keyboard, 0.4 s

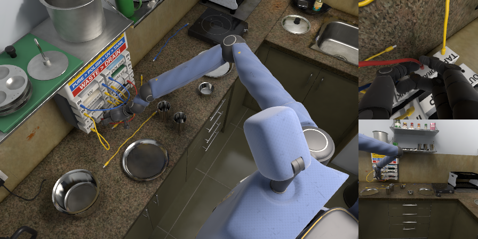R -378 1370 904, -69 71 15, -67 -55 -49, 0, tips 0 -7 169, 15 11 175, -15 -26 119. Base. Camera 1502, 0 83 55, 100 0 0

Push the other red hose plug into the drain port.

> a5 w4 index 0 -4 -1
